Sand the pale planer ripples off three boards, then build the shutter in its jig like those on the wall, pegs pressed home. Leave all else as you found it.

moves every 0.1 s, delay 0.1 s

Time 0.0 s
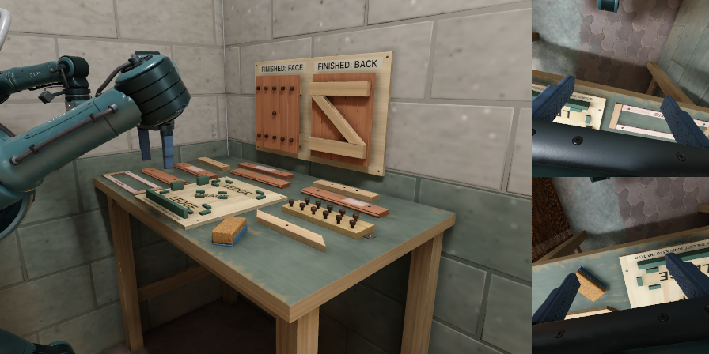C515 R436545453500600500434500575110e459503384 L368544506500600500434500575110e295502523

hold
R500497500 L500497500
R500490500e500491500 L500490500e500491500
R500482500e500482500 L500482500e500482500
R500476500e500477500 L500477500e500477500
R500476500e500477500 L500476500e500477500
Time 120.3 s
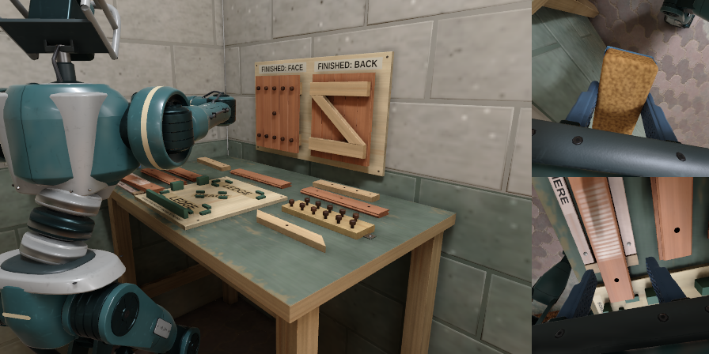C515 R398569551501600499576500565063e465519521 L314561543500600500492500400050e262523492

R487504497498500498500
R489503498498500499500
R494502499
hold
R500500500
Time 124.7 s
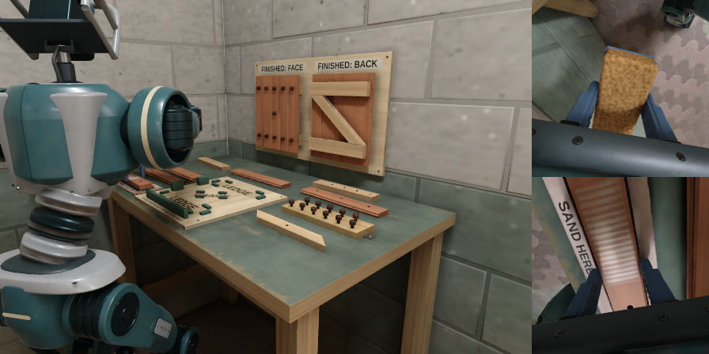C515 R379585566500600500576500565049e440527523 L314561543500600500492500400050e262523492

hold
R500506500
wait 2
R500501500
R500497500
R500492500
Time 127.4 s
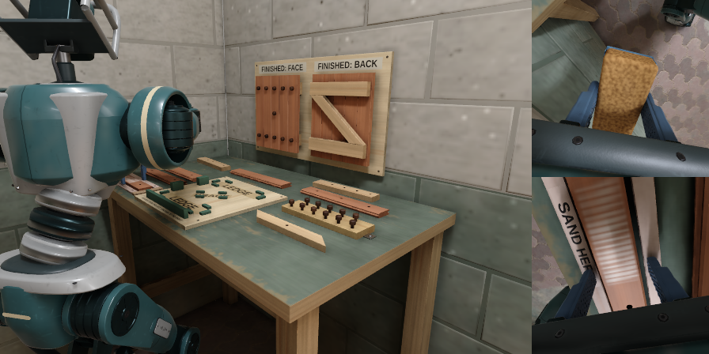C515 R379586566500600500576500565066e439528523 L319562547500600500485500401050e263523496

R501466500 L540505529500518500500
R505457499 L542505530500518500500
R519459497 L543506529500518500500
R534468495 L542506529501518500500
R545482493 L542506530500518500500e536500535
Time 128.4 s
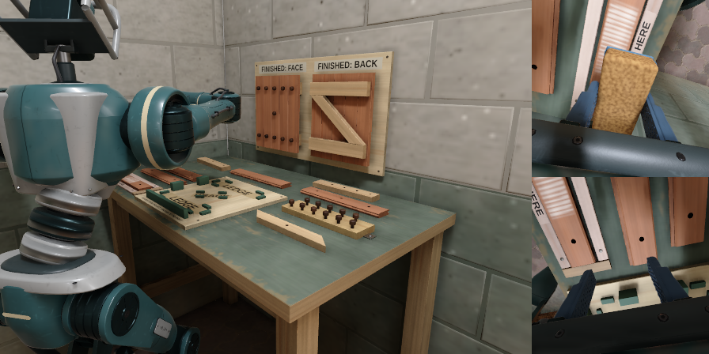C515 R414565560500600501576500565066e475517518 L364571579500600500426500433050e301525538

R536500494 L508533507
R525500496 L502528502
R512500498 L499520500500500500500
R504500499 L499513500
L500506500
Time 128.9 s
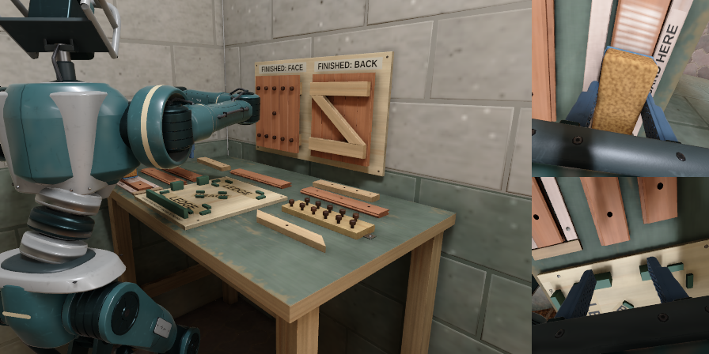C515 R426565558500600501576500565066e485518514 L366584581500600501424500435051e303530539

hold
hold
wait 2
R500501502
hold
hold
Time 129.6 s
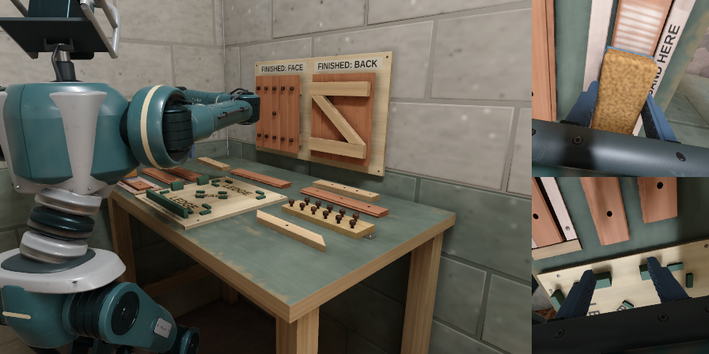C515 R426565559500600500576500565066e485518514 L366584581499600502424501435051e303530539

hold
L511506486
L523508471
L530507463
L526507468
L506507491
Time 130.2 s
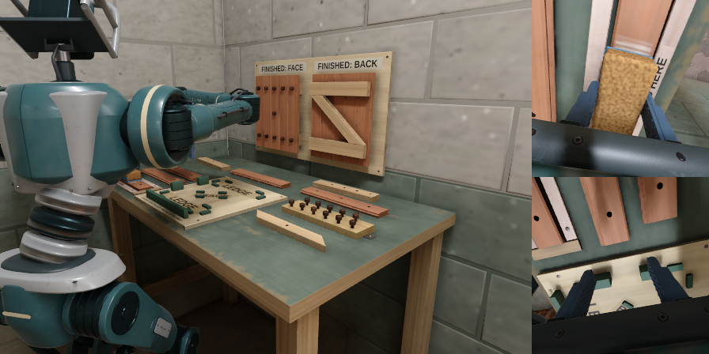C515 R426565559500600500576500565066e485518514 L375584570500600501424500435051e306532540

L485507515
L472507531
L473506529
L492506506
L513507482
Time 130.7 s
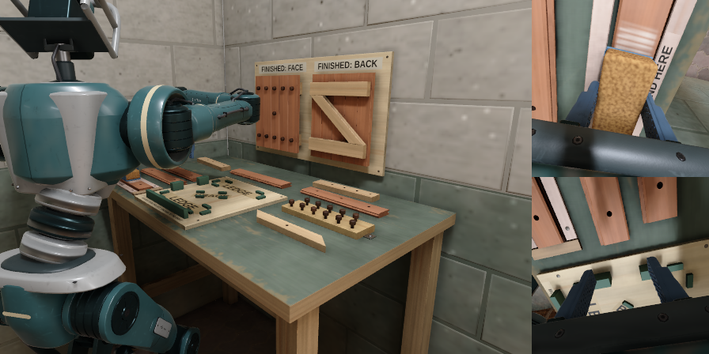C515 R426565559500600500576500565066e485518514 L368584579500600501424500436051e304531539

L526507467
L525507468
L505507492
L484507517
L471506531
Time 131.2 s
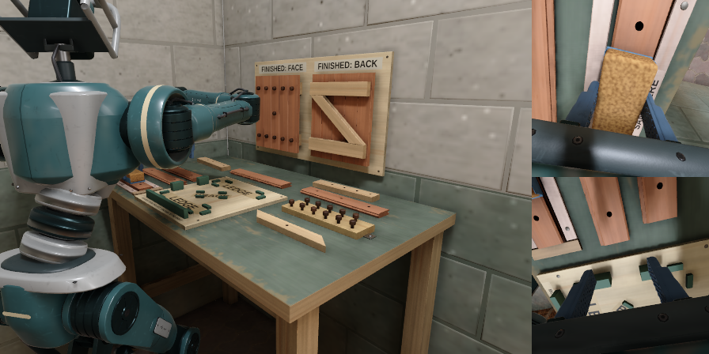C515 R426565559500600500576500565066e485518514 L377584569500600501423500436051e307532540

L473506529
L492506506
L513507482
L526507467
L525507468
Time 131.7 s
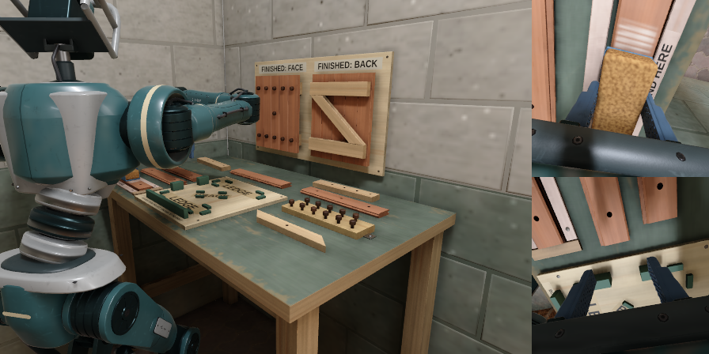C515 R426565559500600500576500565066e485518514 L371584575500600501424501435051e304532539

L506507492
L484507517
L471506531
L473506529
L492506506
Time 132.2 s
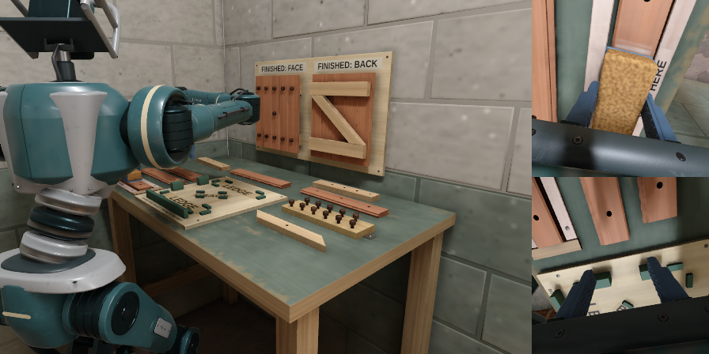C515 R426565559500600500576500565066e485518514 L370584577500600501423501436050e304532539

L513506482e504500502
L526507468e509500504
L525507469
L505507491
L484506516
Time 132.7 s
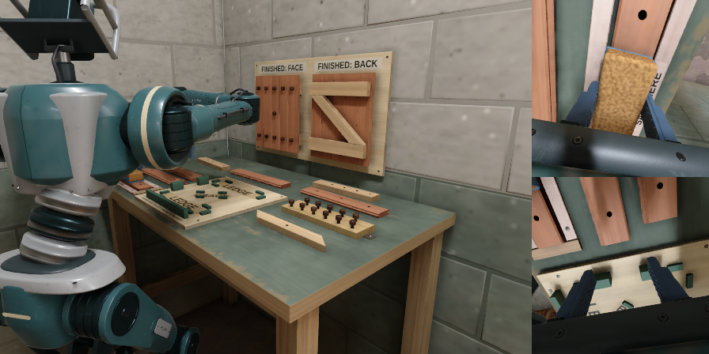C515 R426565559500600500576500565066e485518514 L376584569500600500424500435050e306531540

L472506531
L473506529
L492506507
L513506482
L526507467
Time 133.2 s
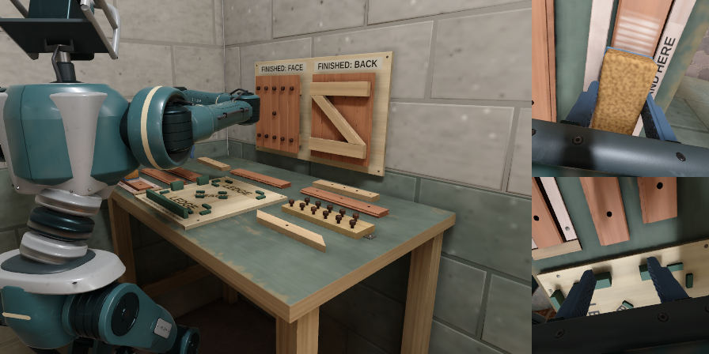C515 R426565559500600500576500565066e485518514 L369584577500600501424501435050e304531539

L525507468
L505507492
L484506517
L472506532
L473506530
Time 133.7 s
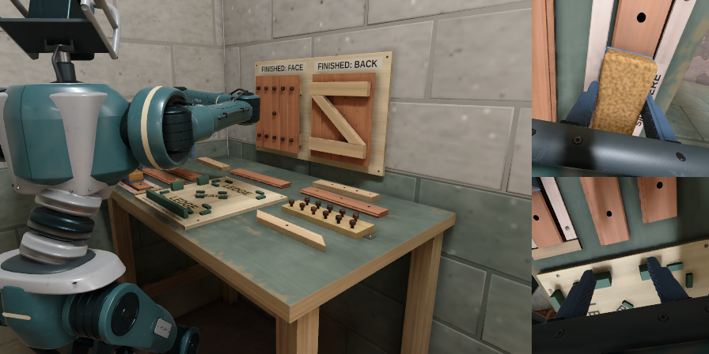C515 R426565559500600500576500565066e485518514 L373584573500600500423500436050e304531539

L492506506
L513506481
L526507467
L525507469
L505507492
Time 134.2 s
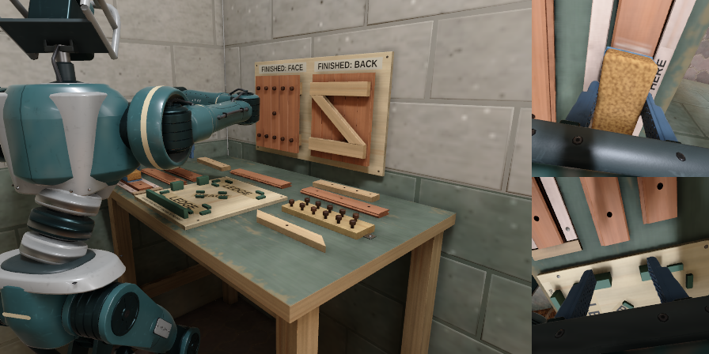C515 R426565559500600500576500565066e485518514 L374584572500600500424500435050e305531540

L484506517
L471506532
L473506530
L492506507
L513506481
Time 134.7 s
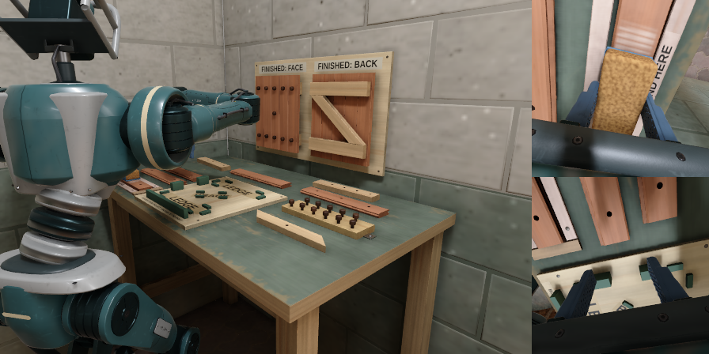C515 R426565559500600500576500565066e485518514 L369584578500600500423501436050e304531539

L526507467
L525507469
L505506492
L484506517
L472506531
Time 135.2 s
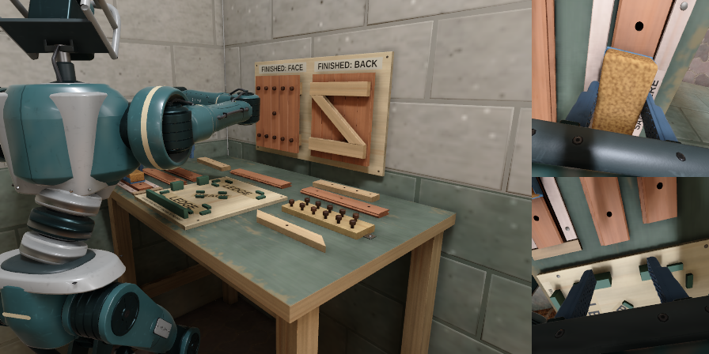C515 R426565559500600500576500565066e485518514 L376584570500600500423500436050e305532540

L473506529
L492506507
L513506482
L526506468
L524507469
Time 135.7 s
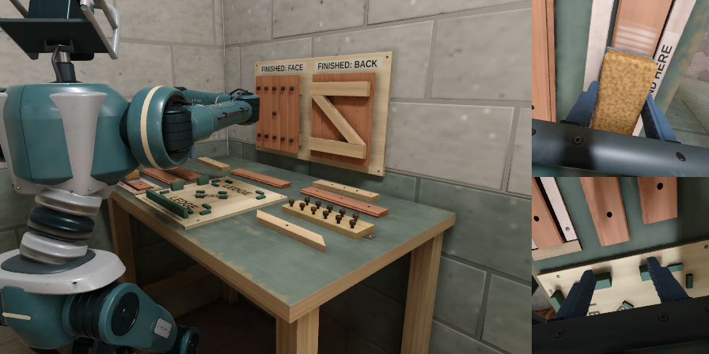C515 R426565559500600500576500565066e485518514 L372584573500600500424501435050e305532540

L505507492
L484506516
L472506531
L473506530
L492506507
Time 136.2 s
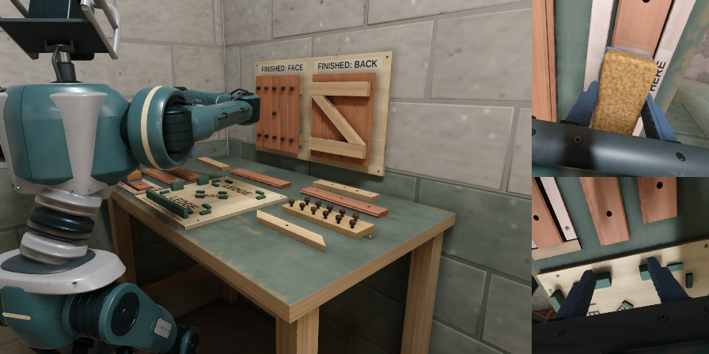C515 R426565559500600500576500565066e485518514 L371584575500600500423501436050e304532539

L513506482e504499502
L526506468
L525507468
L508507488
L490506509
